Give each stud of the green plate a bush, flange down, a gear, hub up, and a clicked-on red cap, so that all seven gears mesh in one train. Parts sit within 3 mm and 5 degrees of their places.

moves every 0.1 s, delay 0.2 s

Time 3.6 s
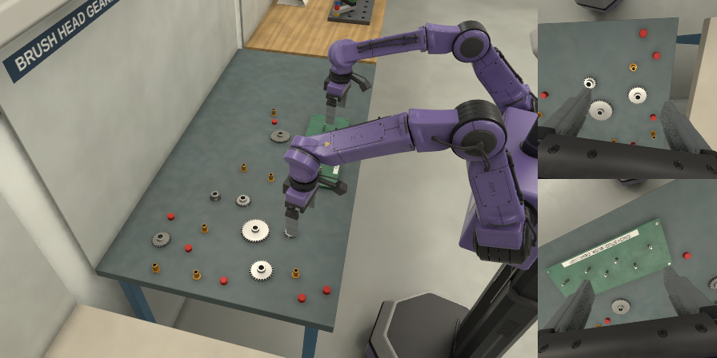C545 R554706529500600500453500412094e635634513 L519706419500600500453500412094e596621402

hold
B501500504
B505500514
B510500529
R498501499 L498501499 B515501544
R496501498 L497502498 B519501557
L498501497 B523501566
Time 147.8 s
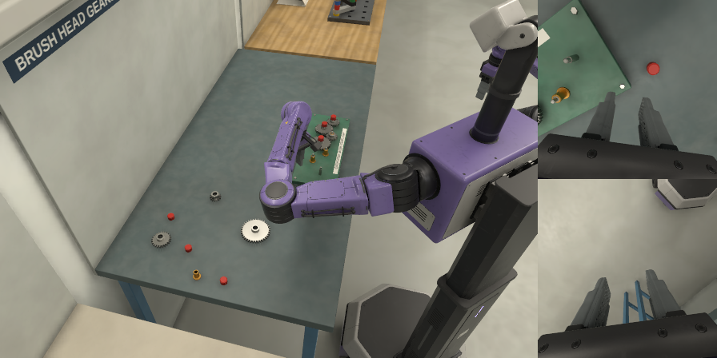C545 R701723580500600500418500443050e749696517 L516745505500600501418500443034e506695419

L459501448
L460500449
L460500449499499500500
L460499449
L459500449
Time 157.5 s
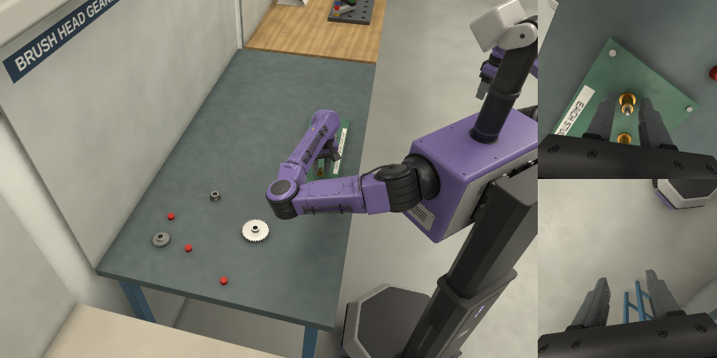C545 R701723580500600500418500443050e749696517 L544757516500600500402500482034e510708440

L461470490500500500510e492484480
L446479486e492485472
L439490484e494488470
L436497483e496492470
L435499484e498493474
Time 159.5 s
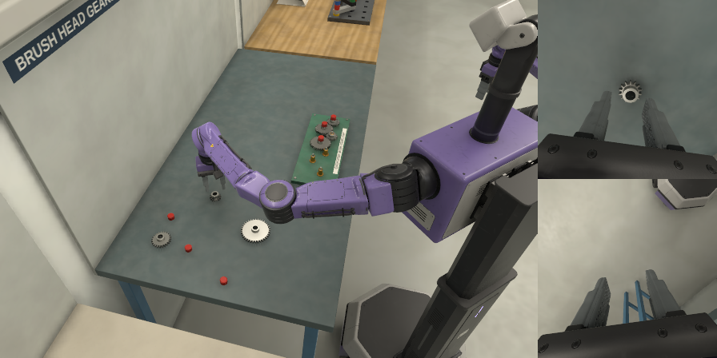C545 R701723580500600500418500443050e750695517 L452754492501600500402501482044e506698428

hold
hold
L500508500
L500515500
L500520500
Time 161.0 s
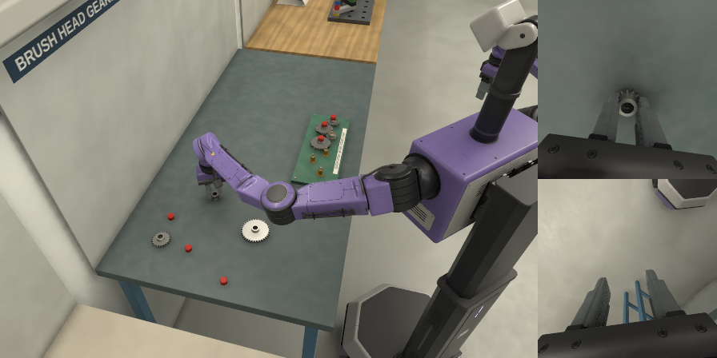C545 R701723580500600500418500443050e750696517 L452762492500600500402500482025e507701429

L504477501
L513465506500499500500
L525458512
L537459519500498500500
L546466523500497499500e498493499
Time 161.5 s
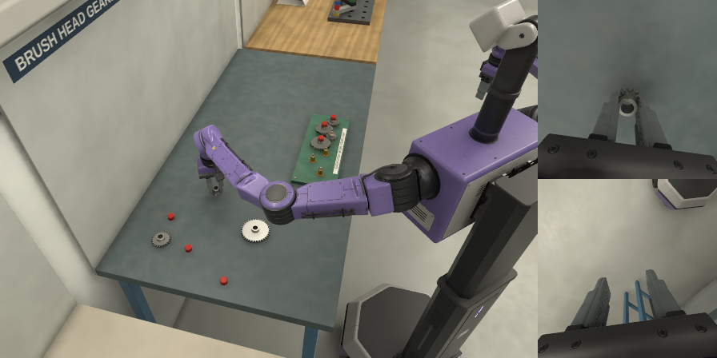C545 R701723580500600500418500443050e749695517 L456752494499600500402499481025e506697426

L552476526499496499500e500497501
L555484528499496499500e500499506
L557491529500496499500e500500510
L558496529500496499500e501502512
L558499529500496499500e501502516
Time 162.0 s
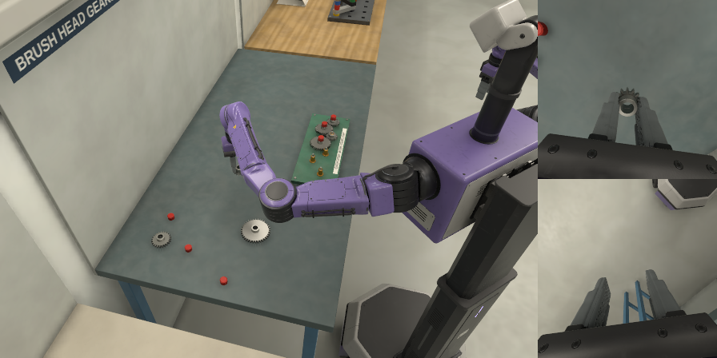C545 R701723580500600500418500443050e749696517 L479741506499600500403499476025e505695427

L559500529500496499500e502503520
L558500529500496499500
L558499529500497500500
L557500529500497500500e505502529
L557499529500496500500e507503532
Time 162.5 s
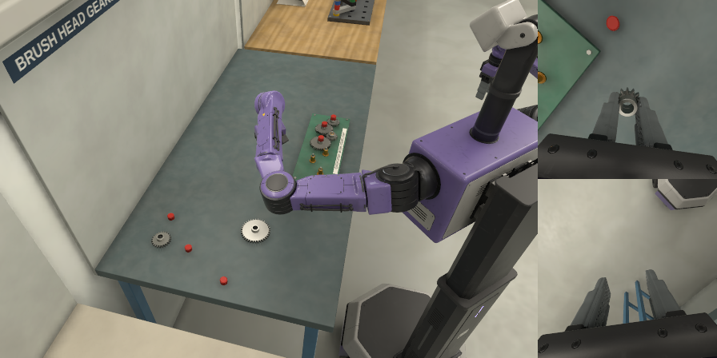C545 R701723580500600500418500443050e749695517 L505741519500600500405500470025e506696436

L557500528500496499500e509504534
L557499529500496499500e511500536
L558500528501496500500e513499537
L557500528501496500500e516500538
L555505527501497500500e518503536
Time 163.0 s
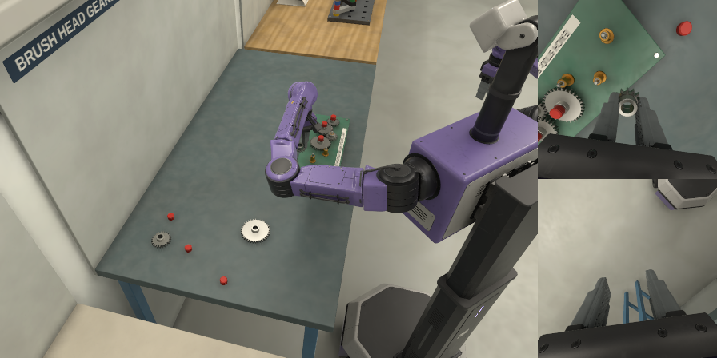C545 R701723580500600500418500443050e749696517 L531741532500600499407500464025e511696452

L550511525500497499500e520504535
L536518518e516508524
L521520511e511511513
L508515504501499500500
hold
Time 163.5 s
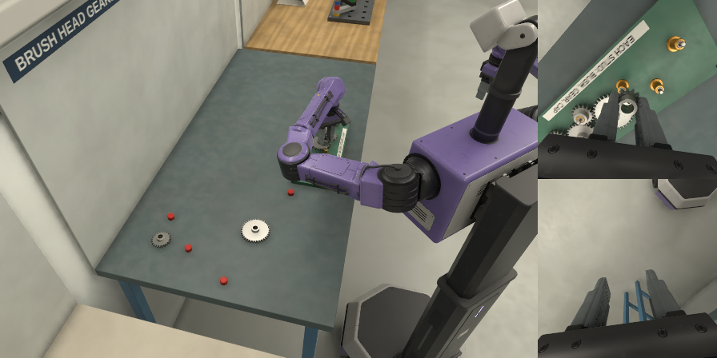C545 R701723581500600500418500443050e749696517 L551745542500600499408500460025e518697465

hold
hold
hold
hold
L499502500
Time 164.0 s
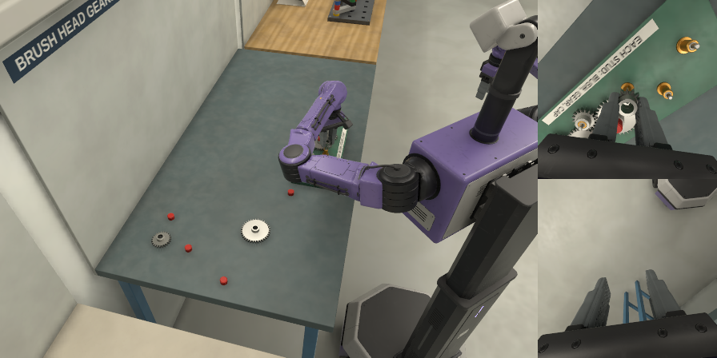C545 R701723580500600500418500443050e749696517 L552748543500600500409500459025e519700466

L499504499
L500507499
L500507500
L500507500
L500506500
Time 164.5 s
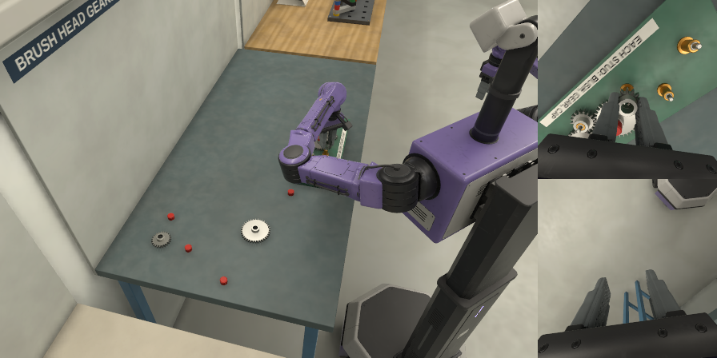C545 R701723580500600500418500443050e749696517 L552750543500600500409500459025e519701466

L500506499
L500506499
L500507500
L500507500
L500506500
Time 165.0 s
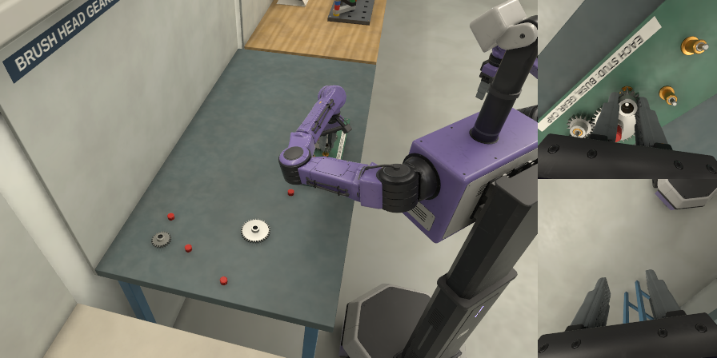C545 R701723580500600500418500443050e749696517 L552753542500600500409500459025e519702465

L500506500
L500506500
L500507500
L500506499e502507500
L500505499
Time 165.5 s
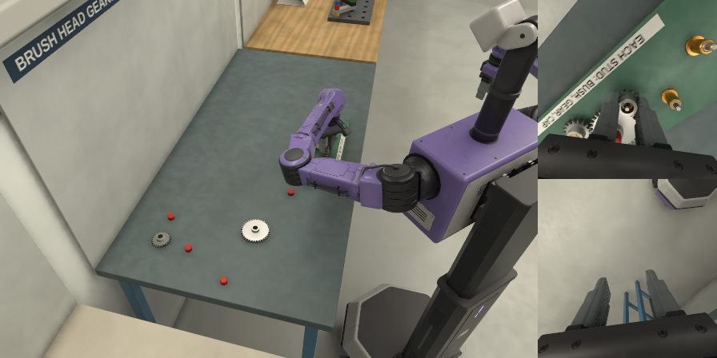C545 R701723580500600500418500443050e749696517 L552756543500600500409500459025e519703465

L500503500
L500501500
hold
hold
L500501500500500500519
hold
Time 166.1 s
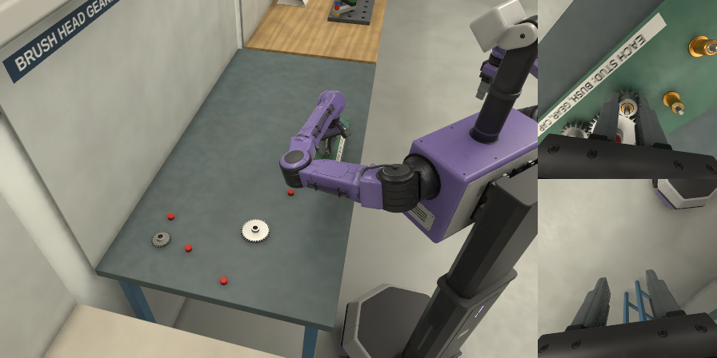C545 R701723580500600500418500443050e749696517 L552757543500600500409500459025e520705465

hold
hold
L500495500
L500485500
L496475495
L488469484e486484485
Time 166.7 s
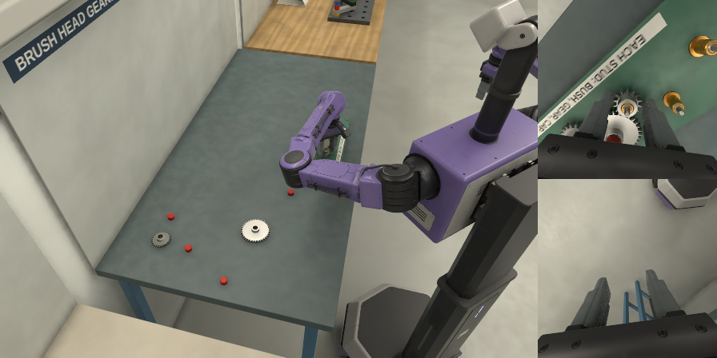C545 R701723580500600500418500443050e749696517 L552757543500600500409500459044e519704465

L478472470e480487472
L470480459e476491458
L465490453e477494451
L463497450e479494445
L463499450e483494443
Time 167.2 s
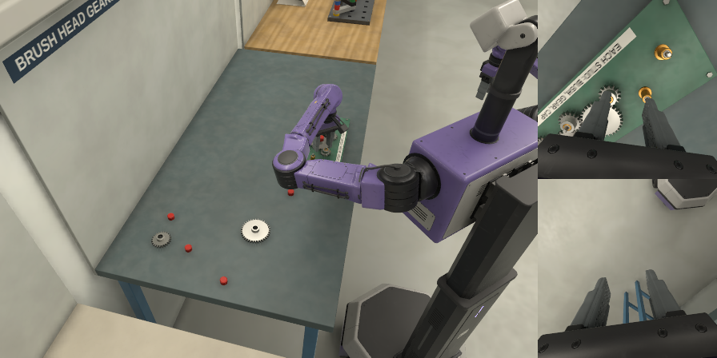C545 R701723580500600500418500443050e749696517 L544745532500600501409500459044e511698451

L463500449e487493441
L463500449e492492442
L463501449e496490442
L463501449e500487442
L463500450e504484443
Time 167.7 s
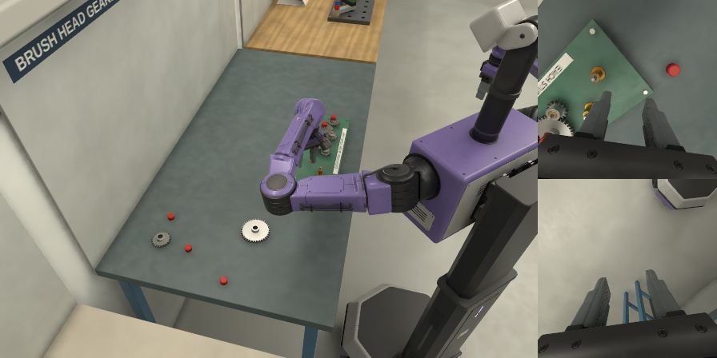C545 R701723580500600500418500443050e749696517 L527745509500600501409500459044e506695425

L463500450e509484445
L463500450
L463500449
L463500449
L464501450
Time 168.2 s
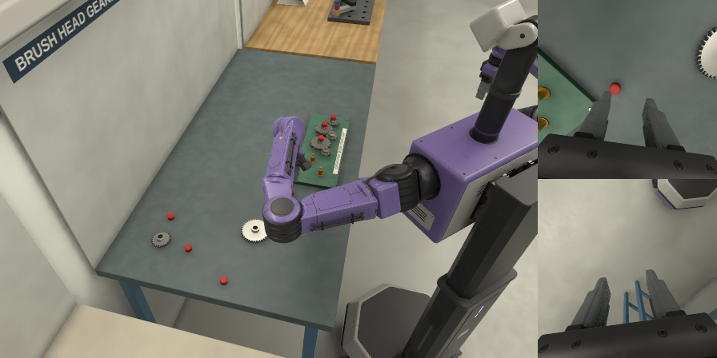C545 R701723580500600500418500443050e750695517 L510745486500600501409500459044e510687400

L464504451
L465508452
L467515455
L473520463
L482523476
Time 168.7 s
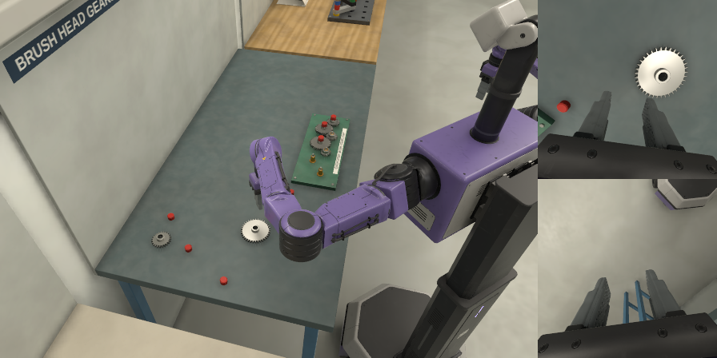C545 R701723580500600500418500443050e749695517 L494747463500600500409500459044e519678383

L491520488
L496512496
hold
hold
hold
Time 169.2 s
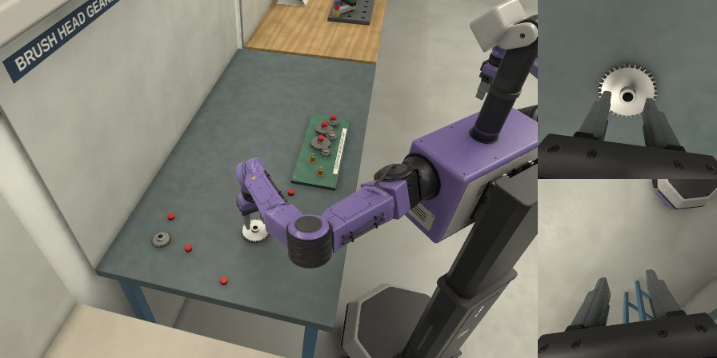C545 R701723580500600500418500443050e749695517 L488755455500600500409500459044e520677381

L500507500
L500514500
L500519499
L500518500
L500512499
L500505500
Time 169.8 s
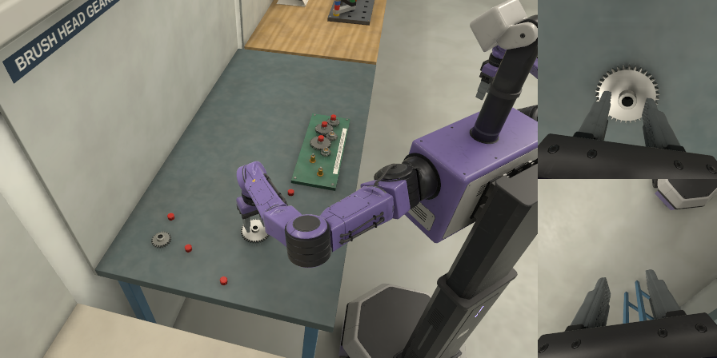C545 R701723580500600500418500443050e749695517 L487760455500600500409500459044e519678382

hold
L500500500500500500460
L500500500500500500460
L500500500500500500471
hold
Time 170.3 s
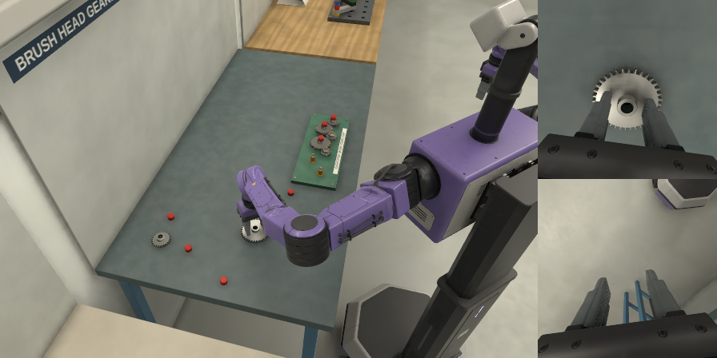C545 R701723580500600500418500443050e749695517 L488762455500600500409500459025e519678383

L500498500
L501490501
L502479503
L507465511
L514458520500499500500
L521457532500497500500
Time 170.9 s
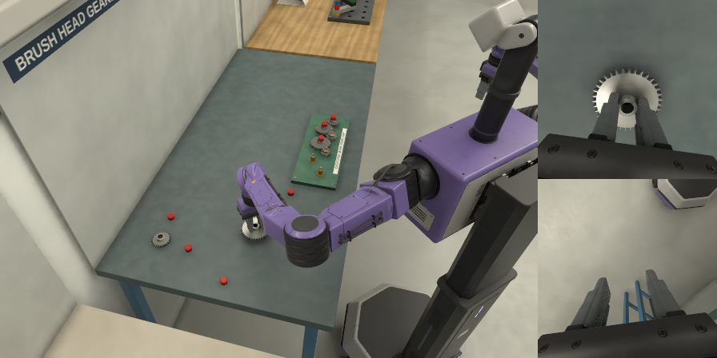C545 R701723580500600500418500443050e750695517 L488758455500600500409500459025e520678382

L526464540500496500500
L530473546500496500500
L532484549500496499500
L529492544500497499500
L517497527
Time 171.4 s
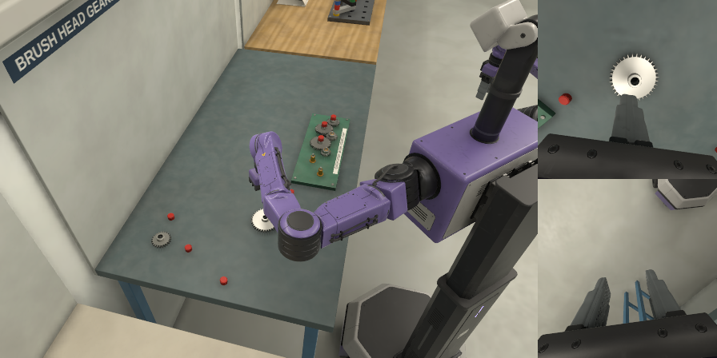C545 R701723580500600500418500443050e750695517 L500741474500600500411500454000e514682391

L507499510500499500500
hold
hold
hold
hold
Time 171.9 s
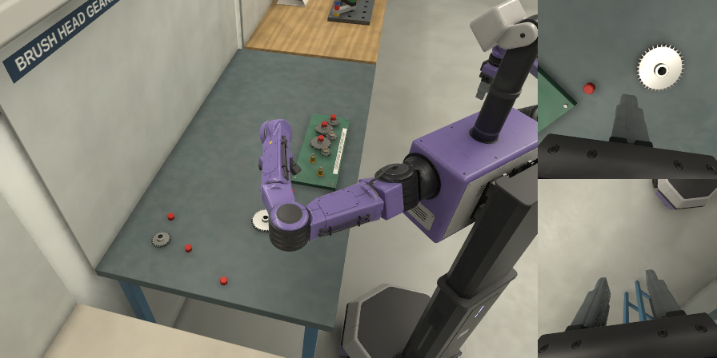C545 R701723580500600500418500443050e749695517 L504740480500600500412500452000e511685397

L497500495500500500540
L493501487500500500540
L486506476500500500525
L481514468
L481524467
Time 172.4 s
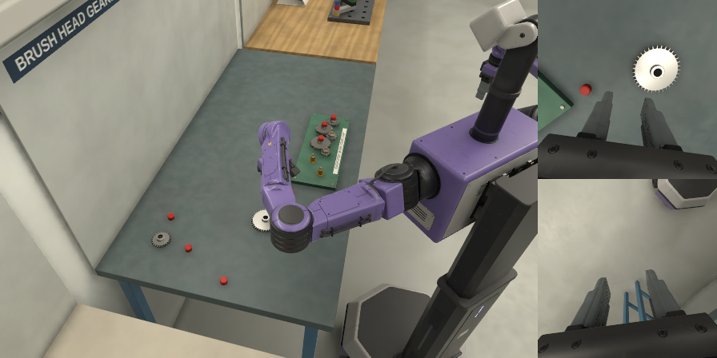C545 R701723581500600500418500443050e749695517 L503741478500600500412500452044e511684395

L484531472
L490530483
L494525492
L498515498
hold
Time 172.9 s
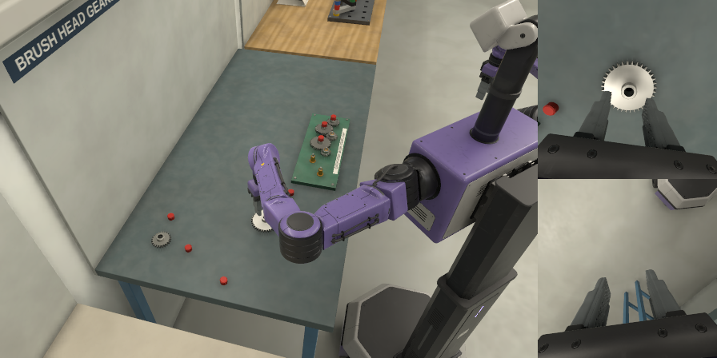C545 R701723580500600500418500443050e749695517 L496753466500600500412500452044e516681386

hold
hold
L501507500
L501514499
L501520499
L500518499
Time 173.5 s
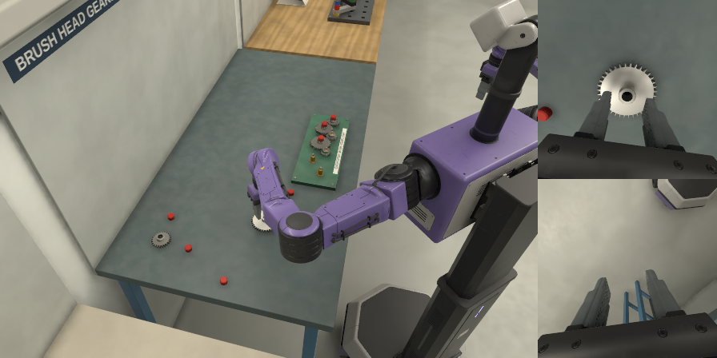C545 R701723580500600500418500443050e749695517 L496756465500600500412500452044e516681387

L500512500
L500505500
hold
L500500500501500500460
L500500500501500500460
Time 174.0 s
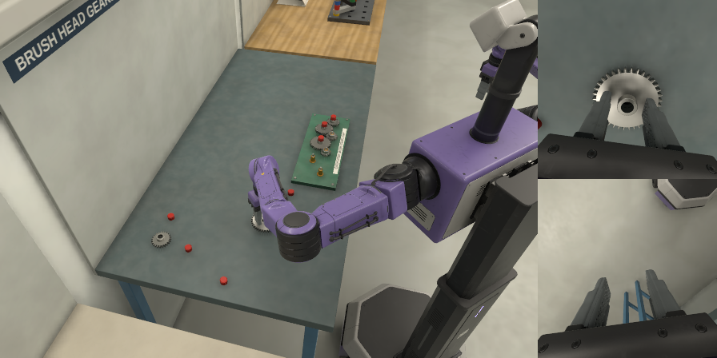C545 R701723580500600500418500443050e749695517 L496762465500600500412500452044e515682388

L500500500500500500475
hold
L500498500
L501488501
L503476504
L509462514500499500500
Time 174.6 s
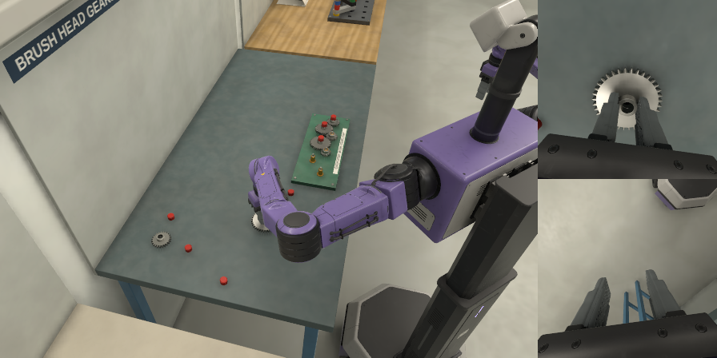C545 R701723580500600500418500443050e749695517 L496762465500600500412500452025e516682388

L516455525500497500500
L525456538500496500500
L529464547500496500500
L533475553501496500500
L535484555501495500500
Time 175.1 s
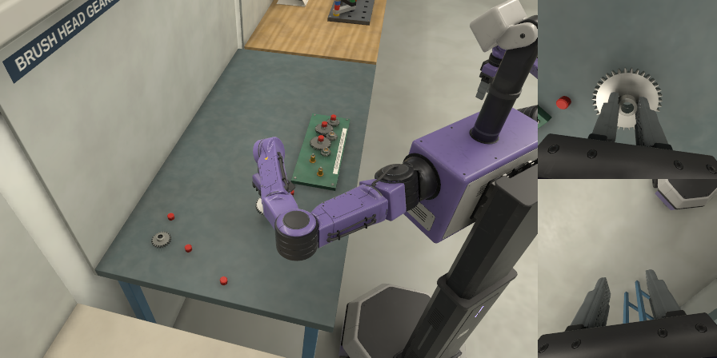C545 R701723580500600500418500443050e750695517 L502746475500600500414500449025e512684394

L536491556501495500500e485518556
L537495556500495500500e489520561
L537498556500495500500
L537498556501495500500
L536498556501495500500
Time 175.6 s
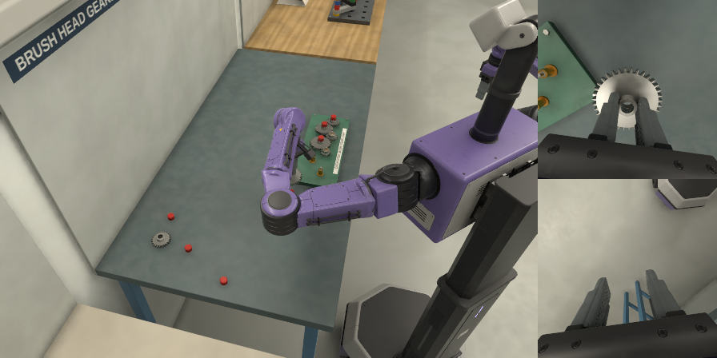C545 R701723580500600500418500443050e750695517 L518741500500600499418500443025e505692421

L536499555501495500500e509507563
L535503554501495500500e513508559
L533509550501495500500e516510552
L524516536
L514519521
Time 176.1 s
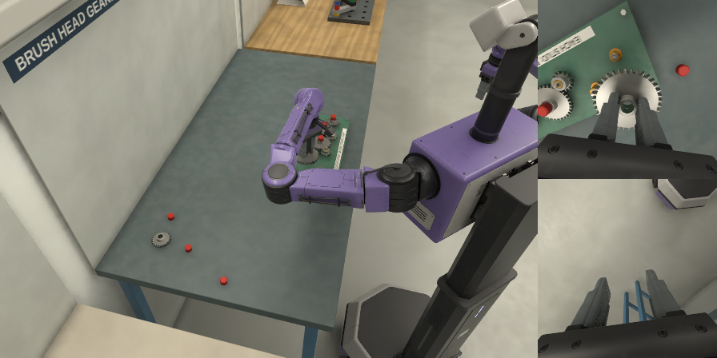C545 R701723581500600500418500443050e750695517 L534742526500600499423500436025e509696449

L505514508
hold
hold
hold
hold
